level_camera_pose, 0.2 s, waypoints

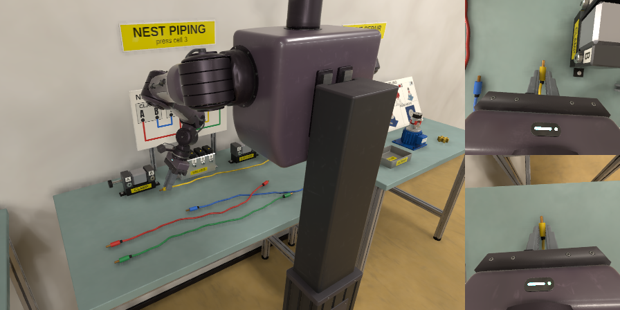R 256 665 1366, 36 89 27, 58 1 -81, 12. L -244 664 1030, -38 90 -22, -53 -1 85, 12. Base. Camera 702, 0 46 89, 100 -1 0
R564666592536589527558501419012 L439666507462590478447499585012 B500500500

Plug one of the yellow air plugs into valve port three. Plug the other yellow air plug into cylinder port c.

R566657586533590530564502423000 L443656505461590482455498589000
